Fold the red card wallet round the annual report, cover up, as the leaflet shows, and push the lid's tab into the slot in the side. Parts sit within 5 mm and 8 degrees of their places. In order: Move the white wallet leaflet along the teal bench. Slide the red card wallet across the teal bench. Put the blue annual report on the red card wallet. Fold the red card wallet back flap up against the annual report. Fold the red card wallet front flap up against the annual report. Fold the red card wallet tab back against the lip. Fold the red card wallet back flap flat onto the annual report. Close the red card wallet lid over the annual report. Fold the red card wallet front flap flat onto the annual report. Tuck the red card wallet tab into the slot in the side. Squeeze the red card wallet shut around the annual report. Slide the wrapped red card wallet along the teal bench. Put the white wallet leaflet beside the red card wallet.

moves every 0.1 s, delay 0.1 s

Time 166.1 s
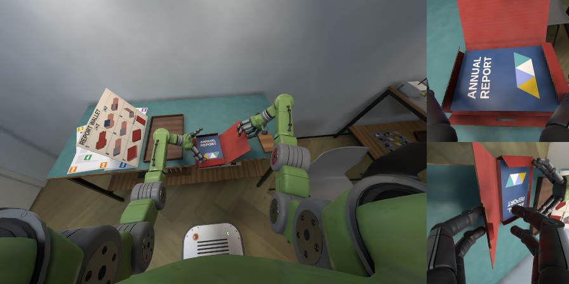C555 R541660376439579493422439492040t518472647i518528647m482528647r482472647e561604305 L484681371578559520516513402126t518601627i518397629m482397628r482604628e444628283 E495555

hold
hold
hold
Lr500498501
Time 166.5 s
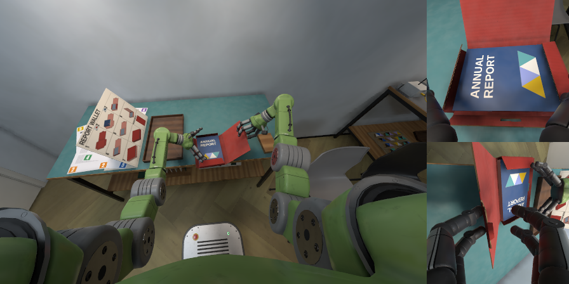C555 R541660376439579493422439492040t518472647i518528647m482528647r482472647e561604305 L484682373578560520516512402126t518601627i518397629m482397628r482604628e444628285 E495555

hold
L499501499499500500500
L499503500496500499500
L500504500494500499500
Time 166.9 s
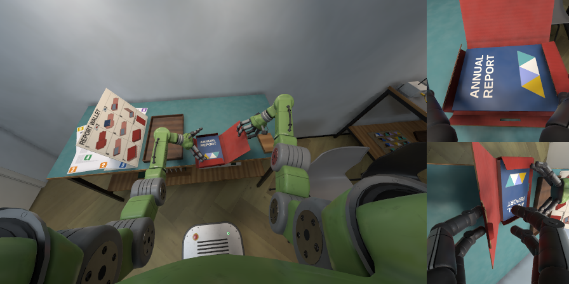C555 R541660376439579493422439492041t518472647i518528647m482528647r482472647e561604305 L484682373578560520516512402126t518601627i518397629m482397628r482601630e444627285 E495555

L500503498495500499500
L500502495496500499500r500502498
L500501493r500503498
L501500493499500500500
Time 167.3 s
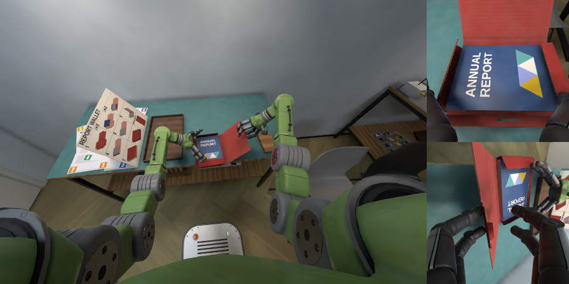C555 R541660376439579493422439492041t518472647i518528647m482528647r482472647e561604305 L484684372579560514516503401126t518601627i518397629m482397628r482600630e444626288 E495555

L500500493499500500500r500503498
L498500494499500500500t500497503i500504503m500505503r500496503
L497502496499500500500t500497502i500505503r500495504
L498504497t500495504i500508506m500508506r500491507
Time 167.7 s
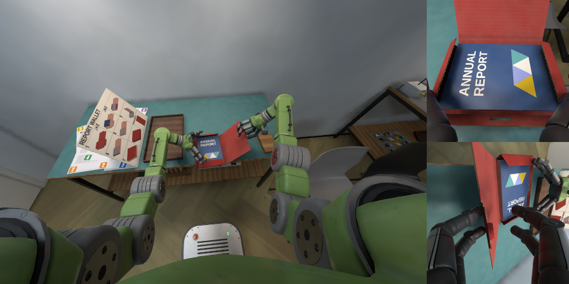C555 R541660376439579493422439492041t518472647i518528647m482528647r482472647e561604305 L484684370579560513516501401126t518601627i518398629m482398629r482603628e444626287 E495555

L499505497t500497502i500505504m500505504r500494505
L499506497t500495504i500507505m500508506r500491506
L499506498t500495503i500507504m500509505r500491505
L500506498t500495503i500507504m500509506r500490506
